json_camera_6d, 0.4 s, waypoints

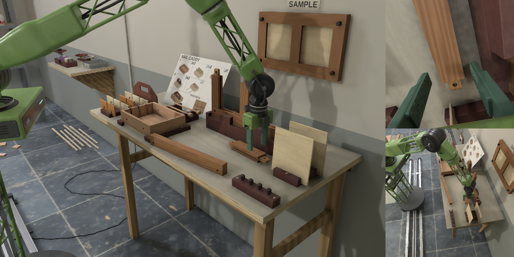R 244 67 1249, 4 92 39, 82 -25 52, 62. Base. Camera 609, -3 -92 -39
{"arm": {"position": [0.244, 0.067, 1.249], "rotation": [-0.573, -0.301, 0.762, 0.819, -0.251, 0.517], "gripper": 0.062}, "base": [0.000, 0.000, 0.000]}

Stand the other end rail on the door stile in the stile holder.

{"arm": {"position": [0.244, 0.109, 1.267], "rotation": [-0.572, -0.301, 0.763, 0.819, -0.251, 0.515], "gripper": 0.062}, "base": [0.000, 0.000, 0.000]}
